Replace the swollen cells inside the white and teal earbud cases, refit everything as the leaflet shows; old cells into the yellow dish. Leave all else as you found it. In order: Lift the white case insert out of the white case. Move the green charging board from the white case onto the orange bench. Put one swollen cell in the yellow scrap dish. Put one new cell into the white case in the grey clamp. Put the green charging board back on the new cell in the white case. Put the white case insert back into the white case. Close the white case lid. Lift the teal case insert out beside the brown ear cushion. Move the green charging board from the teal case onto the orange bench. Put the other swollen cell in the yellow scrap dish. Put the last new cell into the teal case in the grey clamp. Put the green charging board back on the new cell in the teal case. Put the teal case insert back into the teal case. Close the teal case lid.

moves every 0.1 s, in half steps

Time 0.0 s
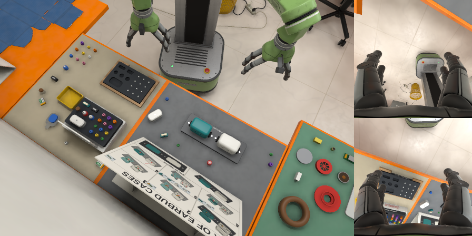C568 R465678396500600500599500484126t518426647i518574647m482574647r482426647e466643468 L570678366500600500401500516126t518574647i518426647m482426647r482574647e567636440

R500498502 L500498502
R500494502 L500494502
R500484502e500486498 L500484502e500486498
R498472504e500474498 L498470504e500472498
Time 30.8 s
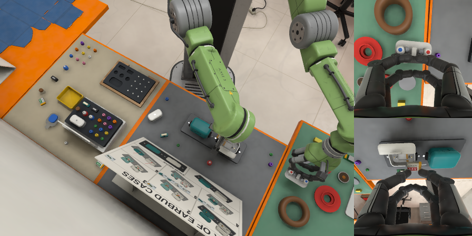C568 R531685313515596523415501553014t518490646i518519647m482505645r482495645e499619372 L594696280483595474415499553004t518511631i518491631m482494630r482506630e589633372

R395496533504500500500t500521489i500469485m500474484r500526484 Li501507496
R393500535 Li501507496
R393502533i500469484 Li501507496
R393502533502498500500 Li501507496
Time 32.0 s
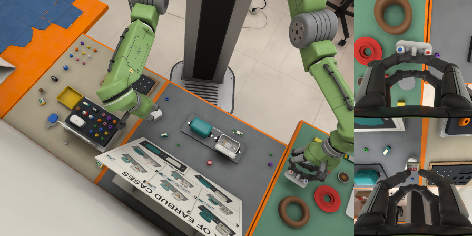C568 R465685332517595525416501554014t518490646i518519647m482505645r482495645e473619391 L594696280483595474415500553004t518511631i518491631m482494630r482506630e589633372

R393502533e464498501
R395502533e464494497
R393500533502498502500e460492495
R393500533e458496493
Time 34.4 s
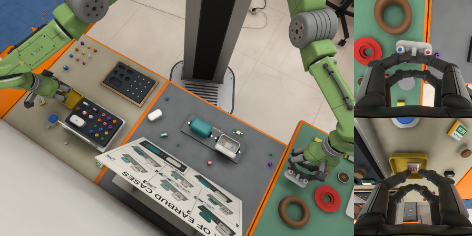C568 R383699356518594528416500554014t518490647i518519647m482505645r482494645e430617384 L594696280484595474415500553004t518511631i518491631m482494630r482506630e589633372

R514498518498498500500
R523498525
R525500531500496502500t500511495i500483494m500487494r500513494
R523508527500496502500t500513494i500480492m500484492r500516492
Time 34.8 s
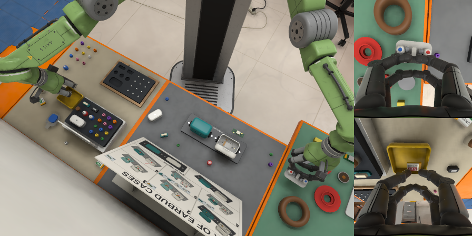C568 R387699360517595528415500552014t518490647i518519647m482505646r482494645e435620389 L594696280484595474415500553004t518511631i518491631m482494630r482506630e589633372

R514518518t500515493i500477491m500481490r500519490
R506524508t500514493i500480491m500484491r500516491
R502522502t500510495i500485494m500489494r500511494
R502514502t500508496i500486495m500491495r500509495 Lt501496497i499507496
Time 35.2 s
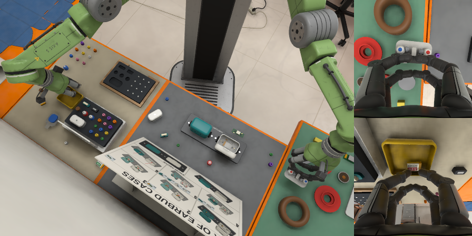C568 R388704362517595528414500552014t518490646i518519647m482505645r482494645e437623391 L594696280484595474415500553004t518511631i518491631m482494630r482506630e589633372

R502504502t500502498i500491497m500499498r500501498
Rt500495500i500497499m500509501r500491501
Rt500493500i500499500m500512502r500488502
Rt500494500i500501500
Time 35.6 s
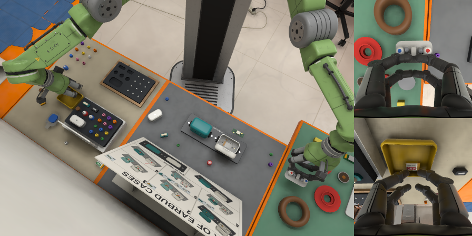C568 R389704362517595528414500552017t518484646i518517646m482514646r482486646e437623391 L594696280484595474415500553004t519511631i518491631m482494630r482506630e589633372

Rm500506501r500494501
Rt500499500
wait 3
R502498502
hold
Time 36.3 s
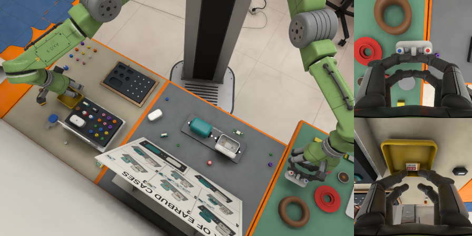C568 R389704362517595528414500552021t518482646i518518646m482518647r482482647e437623391 L594696280484595474415500553004t519511631i518491631m482494630r482506630e589633372

R504498502
hold
hold
R502496502
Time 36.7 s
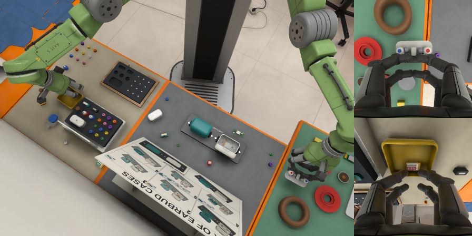C568 R389704362517595528414500552021t518482646i518518646m482518647r482482647e437623391 L594696280484595474415500553004t519511631i518491631m482494630r482506630e589633372

hold
R502496502
R502482502e502500500
R502468502e504502504
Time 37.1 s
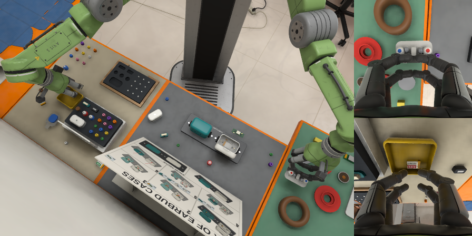C568 R389701362517595528414500552021t518482646i518518646m482518647r482482647e437623391 L594696280484595474415500553004t519511631i518491631m482494630r482506630e589633372

R498468502500506502500
R494472500500514504500t500499500i500501500m500501500r500499500
R490482498500528508500
R484492496500540514500
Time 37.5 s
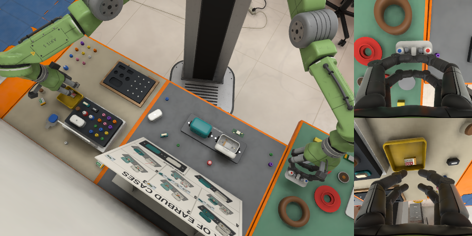C568 R387697362516595525423496564022t518481646i518519646m482519647r482481647e438623392 L594696280484595474415500553004t519511631i518491631m482494630r482506630e589633372

R478496493500558518500
R472496491501572522500
R466496489503580526500
R466498489503582528500
